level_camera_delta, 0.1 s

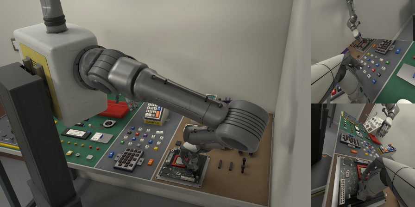R 80 845 908, -1 100 0, -57 -1 82, 1, tips 18 38 122, 22 62 124, 7 49 68, -11 46 60. L -215 748 1274, 1 100 0, -76 1 65, 104, tips 9 10 133, 25 -112 135, 7 -113 135, -11 -113 131. Base. Camera 880, -4 51 86, 100 7 0

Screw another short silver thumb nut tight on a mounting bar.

R500500498502540500499t501512495i500486493m500500500r500499501 L501500499500500500500 B500500500
